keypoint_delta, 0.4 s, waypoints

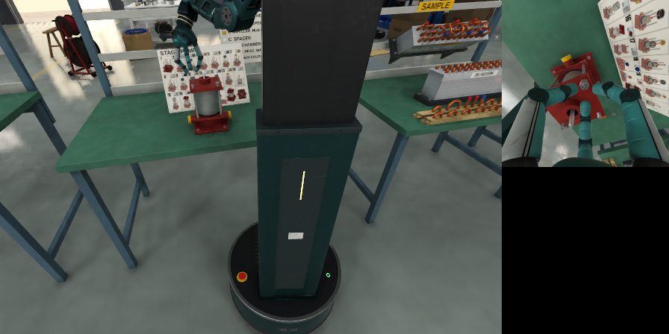R -261 308 1076, 2 100 3, 66 -4 75, 27, tips 0 -22 152, 19 11 152, -19 11 153. Base. Camera 1328, -2 62 79, 100 3 0

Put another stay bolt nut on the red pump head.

R574500553490500505520499481t500500500i501501501m499500500 B500500500
